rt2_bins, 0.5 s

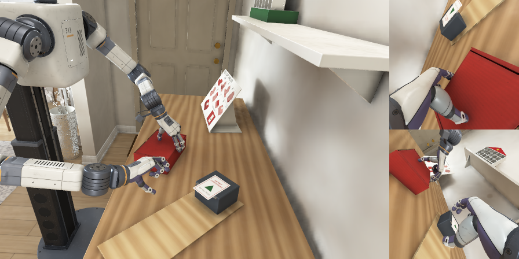R 477 -298 945, 62 22 -75, 37 77 52, 70, tips 15 4 124, 24 89 125, 6 89 125, -10 40 66, -21 39 59. L 482 20 896, 0 26 -97, -86 49 13, 96, tips 16 9 123, 23 -106 124, 7 -106 126, -10 -40 66, -22 -39 60. Camera 574 -954 1485, 2 89 -46, 100 1 6

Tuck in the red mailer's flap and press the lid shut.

0 187 84 120 182 144 97 69 128 128 128 128 128 128 128 128 128 128 128 128 128 128 128 128 128 127 128 123 130 0 128 128 128 128 128 128 128 128 128 128 128 128 128 128 128
